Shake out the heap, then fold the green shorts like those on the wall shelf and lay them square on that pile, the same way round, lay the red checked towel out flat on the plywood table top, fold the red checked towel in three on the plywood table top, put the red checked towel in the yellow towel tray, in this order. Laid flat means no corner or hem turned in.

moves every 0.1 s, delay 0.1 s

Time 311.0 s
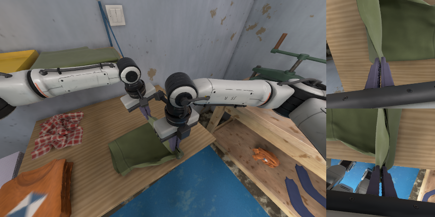C544 R509603297503600502586497550006e582544302 L479603337512597520421521443004e408533284 E494543

R483517488500500499500 L484517488501500494500
R483517488 L484517488501501494500
R484517488 L484518488501501495500
R485518488501500500500 L485518488501500495500
R485518488 L485518488502500495500
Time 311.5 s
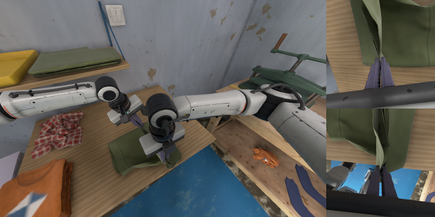C544 R500612291504600502586495550006e571549303 L470612331522595522423531444004e393541275 E494543

R484518488 L484518489502500495500e479508480
R485518489500500499500 L485519489501501496500
R487518490 L486518490501501496500
R488516491501500500500 L488516491501500496500
R489514492 L490513492501500497500
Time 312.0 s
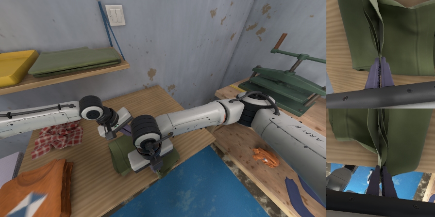C544 R492622285505600503586494550006e561554303 L462622324530592525425539446004e382546264 E494543

R492511494 L492511494500500498500
R495508496 L494508496500500498500
R497504498 L496504498
hold
hold
